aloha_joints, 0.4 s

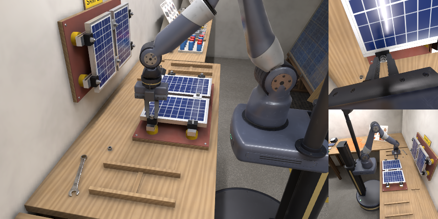R joints -13 35 97 0 48 -83, 467 92 95, 0 1 -100, -100 -9 0, 20. Torso joints 533. Base. Camera 258 873 604, 17 -84 -52, -98 -21 1
[-0.219, 0.608, 1.687, 0.008, 0.843, -1.443, 0.18, 0.533, 0.000, 0.000, 0.000]

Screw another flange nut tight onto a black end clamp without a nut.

[-0.220, 0.608, 1.688, 0.006, 0.840, -2.254, 0.18, 0.533, 0.000, 0.000, 0.000]
